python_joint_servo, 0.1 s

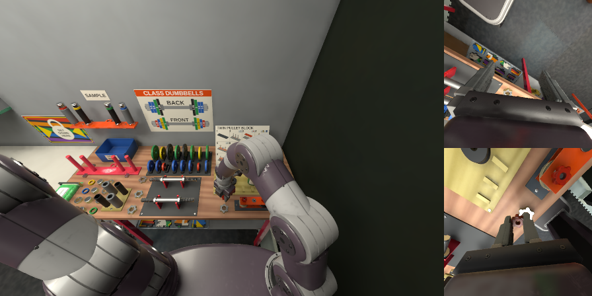R joints -29 26 30 98 -1 26 -108, 387 -12 833, 0 -1 -100, -68 -73 0, 24. L joints 64 4 21 134 0 20 -39, 166 402 903, 0 0 -100, -42 91 0, 94. Torso joints 659. Base. Camera 23 1 1538, 71 0 -70, 0 -100 0
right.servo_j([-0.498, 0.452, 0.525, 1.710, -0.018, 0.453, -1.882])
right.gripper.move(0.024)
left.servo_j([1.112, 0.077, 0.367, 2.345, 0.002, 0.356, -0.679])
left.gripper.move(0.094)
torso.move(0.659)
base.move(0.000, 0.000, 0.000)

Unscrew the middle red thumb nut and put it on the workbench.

right.servo_j([-0.600, 0.576, 0.504, 1.589, -0.003, 0.469, -1.627])
right.gripper.move(0.000)
left.servo_j([1.112, 0.078, 0.366, 2.344, 0.004, 0.357, -0.681])
